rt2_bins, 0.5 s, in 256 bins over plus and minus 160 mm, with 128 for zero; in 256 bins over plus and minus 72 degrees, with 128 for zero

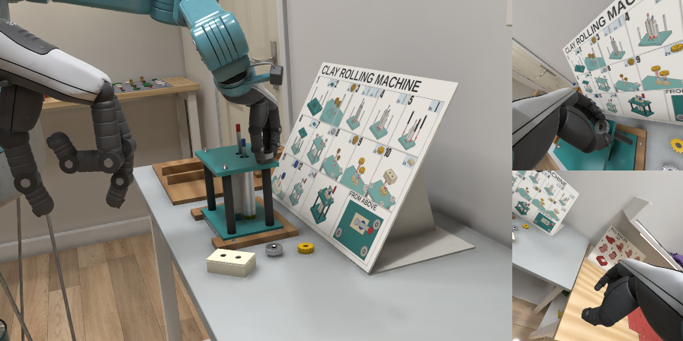R 448 -302 263, 0 0 -100, 97 26 0, 24, tips 15 19 125, 15 74 125, 6 43 74. L 493 216 150, 0 0 -100, -17 -98 0, 25, tips 16 -27 124, 24 -66 126, 7 -67 126. Base. Camera 668 -664 393, -20 93 -29, 98 19 -8

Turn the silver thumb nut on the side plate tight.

0 128 128 128 128 128 128 189 128 128 128 128 128 128 128 128 128 128 128 128 128 128 90 239 129 117 125 127 134 126 128 133 126 128 128 128
